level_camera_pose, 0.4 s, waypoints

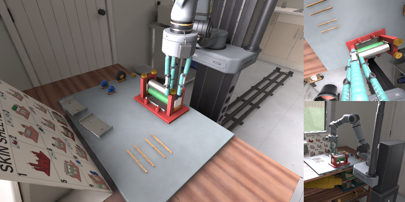R 84 318 500, -1 100 0, -91 -1 41, 34. Base. Camera 467, 2 60 80, 100 -3 0
R521580375499600500409499541034 B500500500

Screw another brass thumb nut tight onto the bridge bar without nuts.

R521580375499600500409499458034
